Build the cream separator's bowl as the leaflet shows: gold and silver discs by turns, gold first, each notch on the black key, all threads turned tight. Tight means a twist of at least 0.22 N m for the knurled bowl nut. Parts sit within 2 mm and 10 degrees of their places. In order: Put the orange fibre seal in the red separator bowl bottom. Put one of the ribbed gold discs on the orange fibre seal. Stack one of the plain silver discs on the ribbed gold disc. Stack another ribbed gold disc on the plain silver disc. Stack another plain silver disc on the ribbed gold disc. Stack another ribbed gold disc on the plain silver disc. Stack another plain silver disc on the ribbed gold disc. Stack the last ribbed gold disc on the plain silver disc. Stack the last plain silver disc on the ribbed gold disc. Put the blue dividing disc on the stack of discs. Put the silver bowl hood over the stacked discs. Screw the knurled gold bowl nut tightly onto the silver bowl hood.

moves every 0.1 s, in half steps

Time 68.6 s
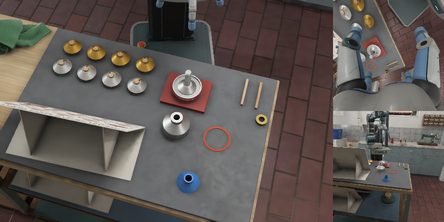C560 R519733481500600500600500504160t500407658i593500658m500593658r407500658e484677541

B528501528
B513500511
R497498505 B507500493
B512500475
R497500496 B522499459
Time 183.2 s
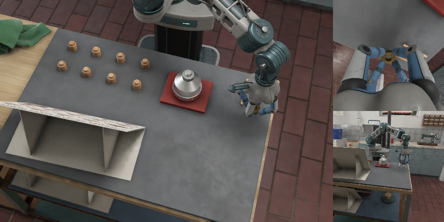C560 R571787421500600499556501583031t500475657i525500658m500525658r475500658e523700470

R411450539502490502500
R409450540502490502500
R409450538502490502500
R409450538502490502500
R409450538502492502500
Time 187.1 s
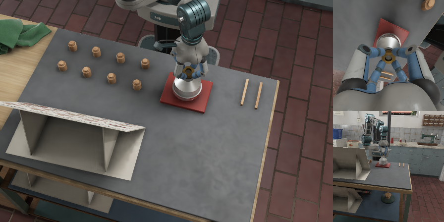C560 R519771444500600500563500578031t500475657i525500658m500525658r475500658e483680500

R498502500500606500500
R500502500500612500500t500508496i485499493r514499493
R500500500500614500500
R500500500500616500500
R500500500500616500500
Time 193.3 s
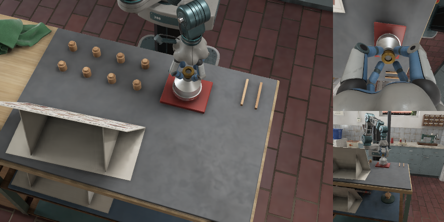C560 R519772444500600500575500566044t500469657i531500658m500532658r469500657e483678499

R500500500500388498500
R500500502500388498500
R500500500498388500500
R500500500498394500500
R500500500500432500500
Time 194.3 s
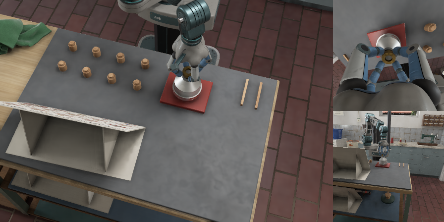C560 R519772444500600500474500597033t500474657i526500658m500526658r474500658e483678499

R500500500500506500500t500511500i487500499m500487499r512500500
R500500500500512500500t500501499i496500498m500496498r503500498
R500502500500538500500t500505497i491500495m500491495r508500495
R500502500500568500500t500508495i485500492m500486492r513500492
R500500500500596500500t500509495i484500492m500485492r514500493
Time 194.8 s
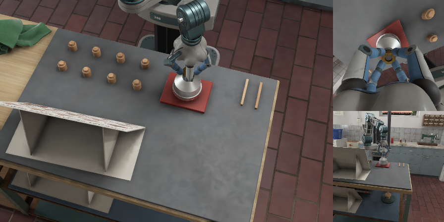C560 R519772444500600500510500600030t500476657i525500658m500525658r475500657e483678499

R500500500500614500500i485500493m500485493
R500498500500620500500
R500498500500622500500e496506503
R500498500500622500500
R500498500500622500500
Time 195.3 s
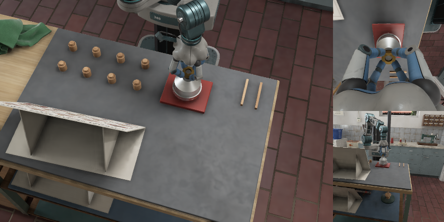C560 R519772444500600500593500537030t500476657i525500658m500525657r475500657e483679500

R500498500500622500500
R500498500500622500500
R500498500500622500500
R500498500500622500500
R500498500500622500500
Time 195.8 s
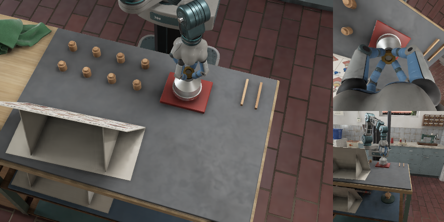C560 R519772444500600499575500433030t500476657i525500658m500525657r475500657e484678500

R500498500500622500500
R500498500500622500500
R500498500500622500500
R500498500500622500500
R500498500500622498500
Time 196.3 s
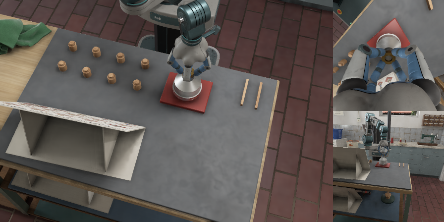C560 R519772444500600500474500404030t500476657i525500658m500525657r475500657e484677499

R500498500500622498500
R500498500500622500500e498504500
R500498500500622500500
R500498500500622500500
R500498500500622500500
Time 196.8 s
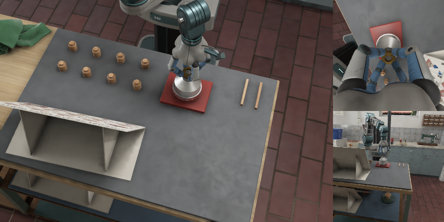C560 R519772444500600500402500480030t500476657i524500658m500525657r475500657e484678499

R500498500500622500500
R500498500500622500500
R500498500500614500500
R500498500500574500500
hold
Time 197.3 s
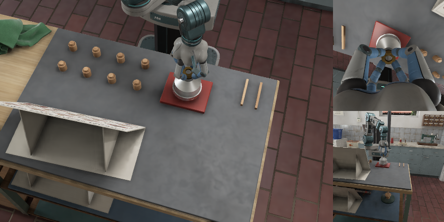C560 R519772444500600500422500563030t500476657i525500658m500525657r475500657e485677499

R500498500500504500500
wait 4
R500496500
hold
hold
Rt500504499i492500497m500493497r507500497
R500496500500498500500t500499500i501500500m500499500r501500500
R500496500500496500500t500498500i502500500m500502500r498500500
R500498500500488500500t500496500i504500500m500504500r496500500
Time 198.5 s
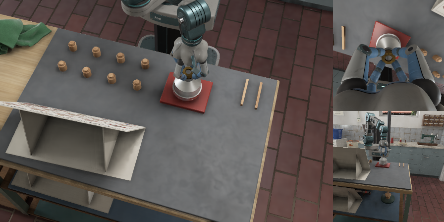C560 R520772444500600500422500562034t500474657i526500658m500527658r474500658e485677499

R500498500500462500500t500495500i506500500m500505500r495500500
R500500500500432500500i505500499m500504499
R500500502500408500500m500503500r497500500
R498500502500396500500m500501500
R498500500500390500500
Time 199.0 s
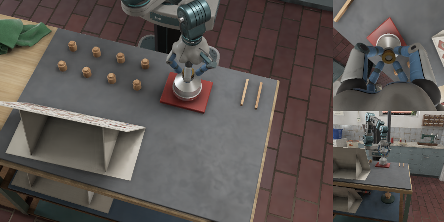C560 R520772444500600500400500503043t500469657i532500657m500531658r469500658e484677500

R500500500500388500500
R502500500500388500500
R500500500500388500500
R500500500502388500500
R500500500502388500500
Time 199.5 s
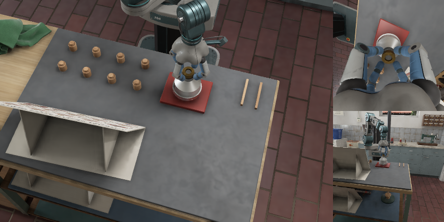C560 R519772444500600500437500423043t500469657i532500657m500532658r468500658e484677500

R500500500500388500500
R500500500500388500500e494504503
R500500500500388500500
R498500500500388500500
R500500500500388500500
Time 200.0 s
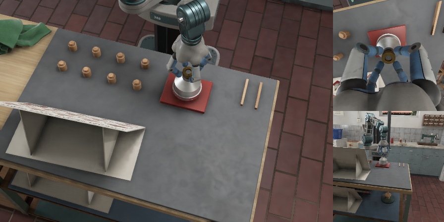C560 R519772444500600500542500409043t500469657i532500657m500532658r468500658e484678500

R500500500500388500500
R500500500500388500500
R500500500500388500500
R500500500500388500500
R500500500500388500500
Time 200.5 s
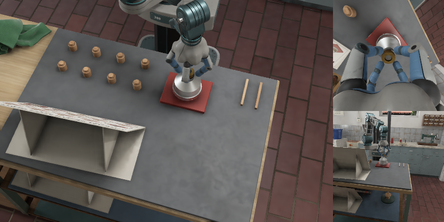C560 R519772444500600500599500489043t500469657i532500657m500532658r468500658e484678499

R500500500498388500500
R500500500498388500500
R500500502500388500500
R500500500500388500500
R500500500500388500500
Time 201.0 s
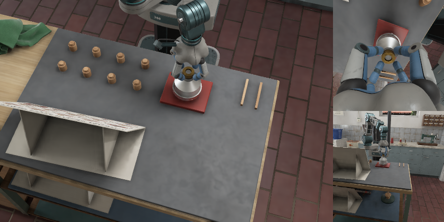C560 R519772444500600500569500572043t500469657i532500657m500532658r468500658e484678499

R500498500500388500500
R500500500500388500500
R500500500498396500500
R500500500498434500500
R500500500500474500500
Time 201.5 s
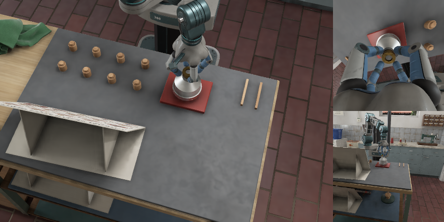C560 R520772444500600500477500597043t500469657i532500657m500532658r468500658e484678500

R500500500
hold
hold
R500500500500502500500t500511501i489500501m500488500r512500500
R500500500500504500500
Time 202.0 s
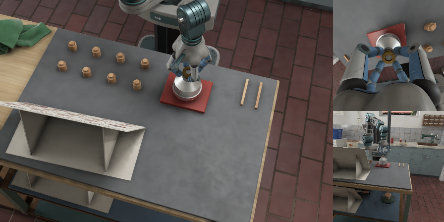C560 R520772444500600500476500597033t500474658i528500658m500527658r473500658e484678499

R500500500500506500500t500512500i488500500m500487500r513500500e496504503
R500500500500512500500t500503498i497500498m500496498r503500498e496504503
R500502500500538500500t500506496i492500495m500491495r508500495
R500502500500568500500t500510494i487500493m500486492r513500493
R500500500500596500500t500511495i485500493m500484492r515500493
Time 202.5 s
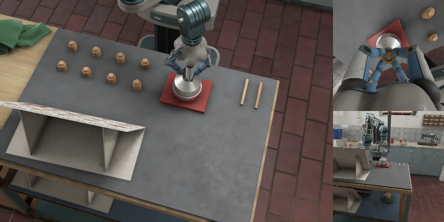C560 R520772444500600500512500599030t500476658i525500658m500525658r476500658e484678499

R500500500500612500500
R500498500500620500500
R500498502500622500500
R500500502500622500500
R500498502500622500500e500502500
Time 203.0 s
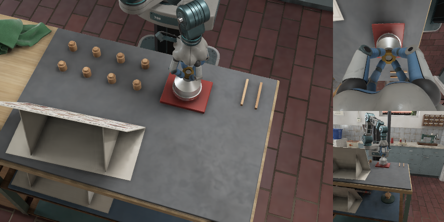C560 R519772444500600499593500536030t500476658i525500657m500525658r476500658e484678500

R500498502500622500500
R500498502500622500500
R502500500502622500500
R502498500502622500500
R502498500500622500500
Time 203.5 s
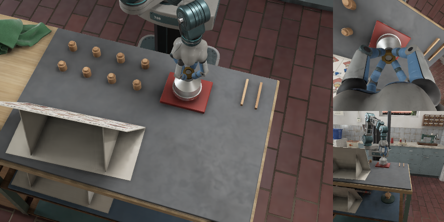C560 R519772444500600500581500441030t500476658i525500657m500525658r476500658e484678499

R502498500500622500500
R502498500500622498500e496504501
R502498500500620498500
R502498500500620500500
R502500500500622500500
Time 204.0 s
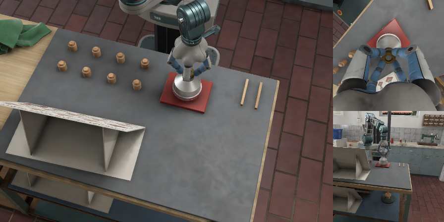C560 R519772444500600500484500401030t500476658i525500657m500525658r476500658e484678499

R502498500500622500500
R500498500500622500500
R500498500500622500500
R500498500498622500500
R500498498498622500500
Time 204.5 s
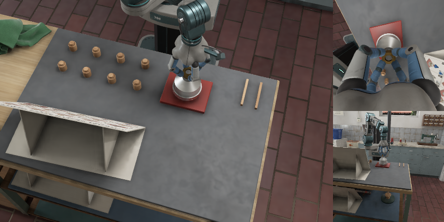C560 R519772444500600500402500481030t500476658i525500657m500525658r476500658e484677499

R500498498500622500500e496504501
R500498500500622500500
R500498500498614500500
R500498500500574500500
R500498500
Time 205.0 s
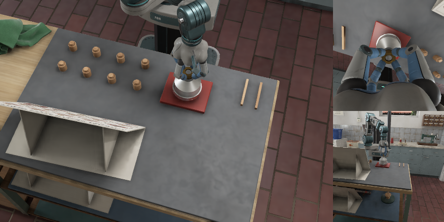C560 R520772444500600500422500562030t500476658i525500657m500525658r476500658e484677499

R500498500500504500500
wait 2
Rt500505498i493500497m500492497r507500497
R500498500500498500500t500501500i501500500m500501500r501500500
R500498500500494500500t500498500i502500500m500502500r498500500
R498500500500488500500t500496500i504500500m500504500r496500500
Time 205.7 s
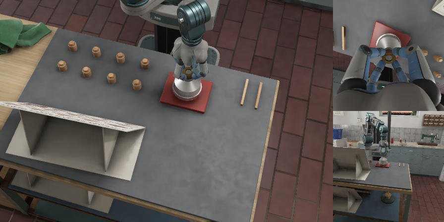C560 R520772444500600500422500562033t500475658i527500658m500527658r475500658e484677499

R498500500500462500500t500492499i507500499m500506499r493500499
R500500500500432500500t500494499i505500499
R500500500500408500500t500497500i502500500m500503500
R500500500500396500500r499500500
R500500500500390500500m500499500
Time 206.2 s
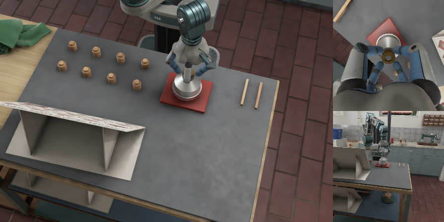C560 R520772444500600500401500514045t500468658i532500657m500532658r468500657e484677499

R500500500500388500500m500499500
R500500500500386500500
R500500500500386500500
R500500500500388500500
R500500500500388500500
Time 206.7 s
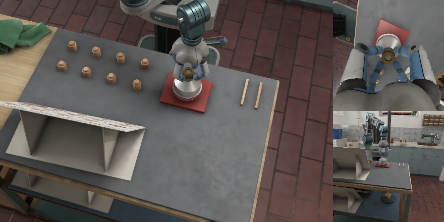C560 R519772444500600500445500417044t500468658i532500657m500532658r468500657e484677499

R500500500500388500500
R500500500500388500500
R500500500500388500500
R500500500500388500500
R500500500500388502500
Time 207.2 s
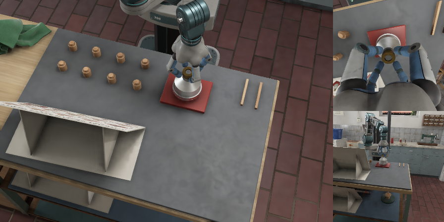C560 R519772444501600500543499409044t500468658i532500657m500531658r468500657e484677500

R500500500500388502500
R502500500500386500500
R500500500500388500500
R500498500500388500500e494506503
R500498502500388500500
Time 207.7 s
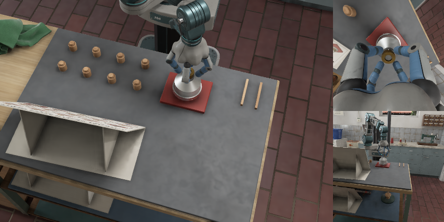C560 R520772444500600500599500489044t500468658i532500657m500531658r468500657e484678499

R498500502500388500500
R500500500500388500500
R502500500500388500500
R500500500498388500500
R500500500498388500500
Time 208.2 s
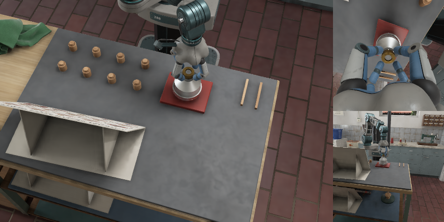C560 R520772444500600500561500579044t500468658i532500657m500531658r468500657e484678499

R500500500500386500500
R500500500500386500500
R498500500500396500500
R498500500500434500500
R500500500500474500500
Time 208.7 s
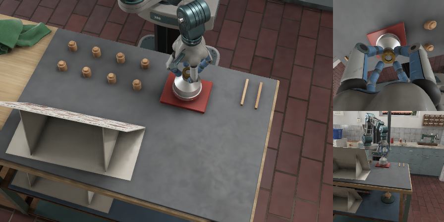C560 R519772444500600500476500597044t500468658i532500657m500531658r468500657e484678499

hold
hold
hold
hold
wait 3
R498500500500502500500t500513500i488500500m500488500r512500500
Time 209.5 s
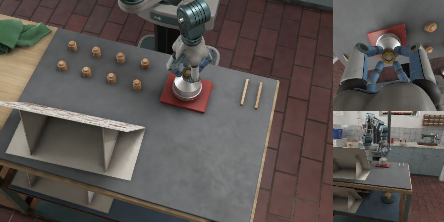C560 R520772444500600500474500597043t500469658i531500657m500531658r469500657e484678499

Rm500487500
R500500500500506500500t500514500i488500500m500487500r512500500
R500502500500512500500t500504498i497500498m500496498r503500498
R500504500500538500500t500507495i491500495m500490494r508500495
R500504500500568500500t500510493i486500492m500485491r513500492
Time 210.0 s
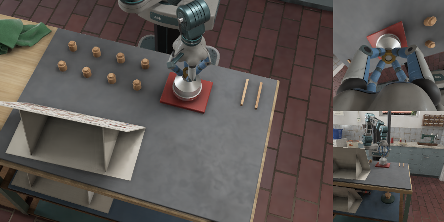C560 R519772444500600500494500600031t500475658i525500658m500525658r475500658e484678499

R500502500500596500500t500512494i485500493m500484492r515500493
R500500500500612500500t500511495r514500494
R500500500500620500500e498506500
R500500500500622500500
R500500500500622500500
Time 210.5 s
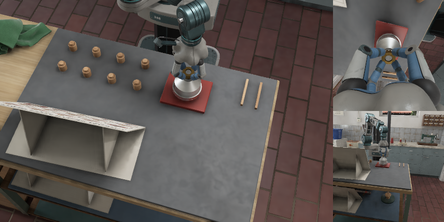C560 R519772444500600500583500556030t500476658i525500658m500525658r475500657e483679499

R500500500500622500500
R500500500500622500500
R500500500500622500500
R500500500500622500500
R500500500500622500500
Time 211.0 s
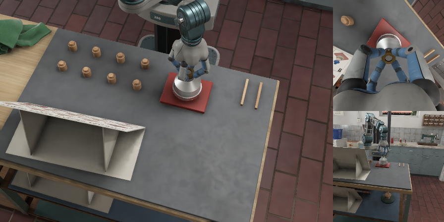C560 R519773444500600500587500451030t500476658i525500658m500525658r475500657e484678499

R500500500500622500500
R500500500500622500500
R500500500500622500500
R500500500500622500500
R500500500500622500500e498504500
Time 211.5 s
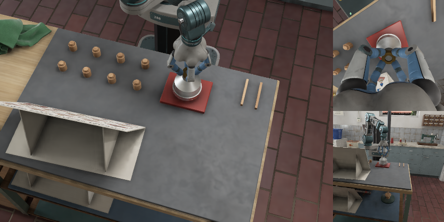C560 R519773444500600500495500400030t500476658i525500658m500525658r475500657e484677499

R500500500500622500500
R500500500500622498500
R500500500500622500500
R500500500500622500500
R500500500500622500500
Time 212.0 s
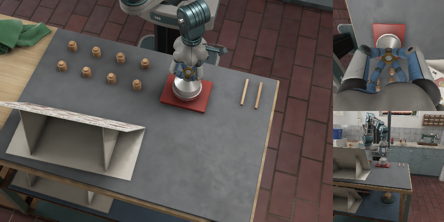C560 R520773444500600500409500460030t500476658i525500658m500525658r475500657e484678499

R500500500500622500500
R500500500500622500500
R500500500500622500500
R500500500500614500500
R500500500500574500500
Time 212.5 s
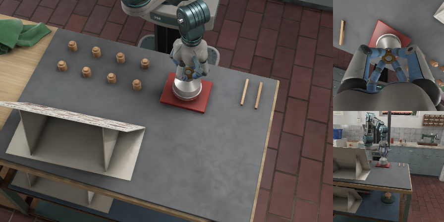C560 R520773444500600500419500559030t500476658i525500658m500525658r475500657e485677499

hold
hold
hold
Rt500505498i493500497m500492497r507500497
R500500500500498500500t500499500i499500500m500499500r499500500
R500500500500494500500t500498500i502500500m500502500r498500500
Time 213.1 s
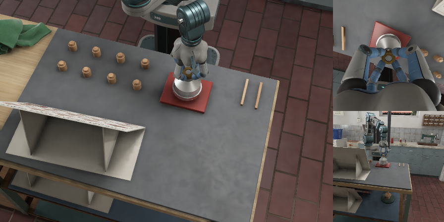C560 R519773444500600500422500563033t500474658i526500658m500526658r474500658e485677499

R500500500500488500500t500496500i504500500m500504500r496500500
R500500500500462500500t500494500i506500500m500506500r494500500e494506501
R500500500500432500500i506500500m500505500r494500500
R498500500500410500500i503500500r497500500
R502500500500396500500m500501500
